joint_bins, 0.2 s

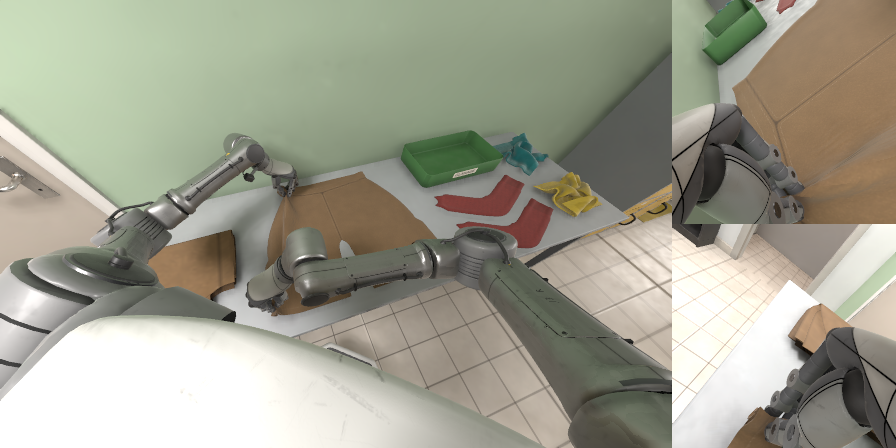R joints 61 3 -90 115 60 -55 -6, 222 239 859, -2 3 -100, -62 79 4, 0, tips 17 40 134, 25 53 135, 6 55 135, -11 51 132. L joints 19 52 -17 97 73 -68 -32, 606 398 840, -2 3 -100, -62 78 3, 1, tips 16 -37 134, 25 -53 135, 6 -56 136, -11 -52 131. Torso joints 767. Base. Head 20 54. Camera 123 29 1455, 54 20 -82, 34 -94 0

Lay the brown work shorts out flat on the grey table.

134 136 138 141 136 126 130 0 128 128 128 128 128 128 128 128 128 128 128 128 134 130 126 131 127 121 137 0 128 128 128 128 128 128 128 128 128 128 128 128 128 128 128 128 128 128
